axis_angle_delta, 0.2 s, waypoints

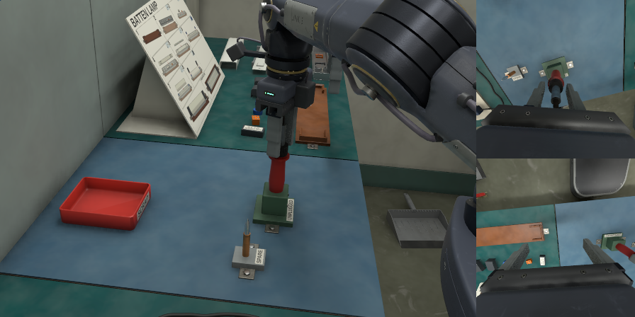R 359 -428 183, 0 0 -100, 0 100 0, 110. L 448 -193 142, 0 1 -100, -38 -93 0, 42. Base. Camera 432 561 524, 10 -87 -48, -99 -13 4

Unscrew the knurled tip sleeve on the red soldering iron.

right position: 0.0 0.0 0.0; rotation: -0.67 -0.74 0.03 0.1
left position: 0.0 -0.1 -0.5; rotation: -0.67 -0.74 -0.03 0.1
base: 0.0 0.0 0.0
